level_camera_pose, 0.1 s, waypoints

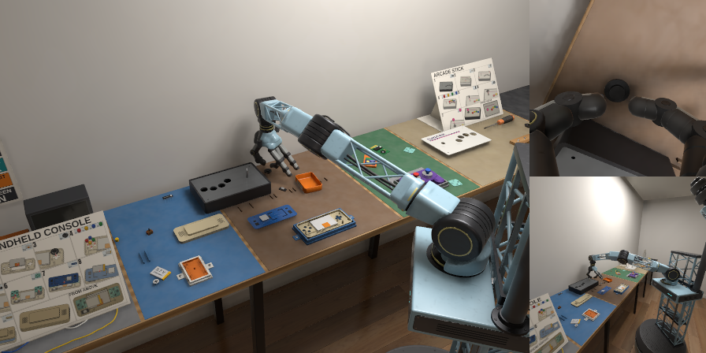R -15 1081 1748, 1 100 0, 84 0 -54, 22, tips 0 -24 158, 30 125 157, 0 21 160, -30 125 157. Base. Camera 1115, -1 55 84, 100 3 0
R496770687501600500584500446022t500500500i500500500m500500500r500500500 B500500500

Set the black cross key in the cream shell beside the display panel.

R496775687500600500584500446021i500500499r500500499
